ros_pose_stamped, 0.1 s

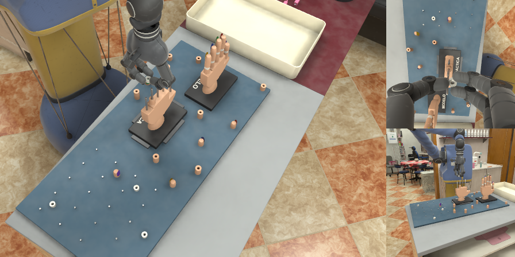R 667 -54 249, 1 0 -100, -96 -29 -1, 4, tips 0 -14 158, 15 13 160, -15 11 160. Camera 1225 -415 1101, -37 36 -85, 63 78 6
pose: {position: {x: 0.6673, y: -0.0538, z: 0.2488}, orientation: {x: -0.803, y: 0.596, z: -0.004, w: 0.001}}
gripper: {position: 0.0036}
thumb: {thumb_x: 0.0000, thumb_y: -0.0143, thumb_z: 0.1585}
index: {index_x: 0.0152, index_y: 0.0127, index_z: 0.1599}
middle: {middle_x: -0.0152, middle_y: 0.0108, middle_z: 0.1599}

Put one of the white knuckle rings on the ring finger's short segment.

pose: {position: {x: 0.6748, y: -0.0511, z: 0.2344}, orientation: {x: -0.821, y: 0.571, z: -0.005, w: 0.004}}
gripper: {position: 0.0012}
thumb: {thumb_x: 0.0000, thumb_y: -0.0128, thumb_z: 0.1578}
index: {index_x: 0.0152, index_y: 0.0111, index_z: 0.1593}
middle: {middle_x: -0.0152, middle_y: 0.0105, middle_z: 0.1593}
